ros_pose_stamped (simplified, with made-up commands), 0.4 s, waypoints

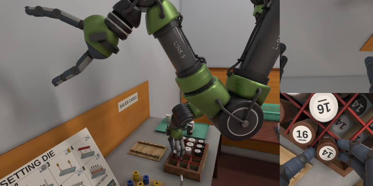R 419 -24 66, -2 1 -100, -71 71 3, 34, tips 0 -26 144, 12 25 146, -12 25 146. L 559 469 601, 88 46 -13, -11 -6 -99, 126, tips 0 75 145, 12 -74 147, -12 -74 147. Base. Camera 201 748 604, 44 -86 -28, -90 -44 -6
right_pose: {position: {x: 0.4186, y: -0.0241, z: 0.0659}, orientation: {x: 0.383, y: -0.924, z: -0.011, w: 0.008}}
right_gripper: {position: 0.0339}
right_thumb: {thumb_x: 0.0000, thumb_y: -0.0259, thumb_z: 0.1444}
right_index: {index_x: 0.0115, index_y: 0.0253, index_z: 0.1463}
right_middle: {middle_x: -0.0115, middle_y: 0.0250, middle_z: 0.1464}
left_pose: {position: {x: 0.5587, y: 0.4692, z: 0.6005}, orientation: {x: -0.643, y: 0.389, z: -0.342, w: 0.565}}
left_gripper: {position: 0.1261}
left_thumb: {thumb_x: 0.0000, thumb_y: 0.0752, thumb_z: 0.1454}
left_index: {index_x: 0.0115, index_y: -0.0741, index_z: 0.1465}
left_middle: {middle_x: -0.0115, middle_y: -0.0741, middle_z: 0.1465}
base: {forward: 0.0000, left: 0.0000, turn_left: 0.000}

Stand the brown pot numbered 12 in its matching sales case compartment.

right_pose: {position: {x: 0.4184, y: -0.0244, z: 0.0869}, orientation: {x: 0.383, y: -0.924, z: -0.011, w: 0.008}}
right_gripper: {position: 0.0389}
right_thumb: {thumb_x: 0.0000, thumb_y: -0.0284, thumb_z: 0.1454}
right_index: {index_x: 0.0115, index_y: 0.0273, index_z: 0.1463}
right_middle: {middle_x: -0.0115, middle_y: 0.0280, middle_z: 0.1464}
left_pose: {position: {x: 0.5589, y: 0.4693, z: 0.6006}, orientation: {x: -0.643, y: 0.389, z: -0.341, w: 0.565}}
base: {forward: 0.0002, left: 0.0002, turn_left: 0.000}
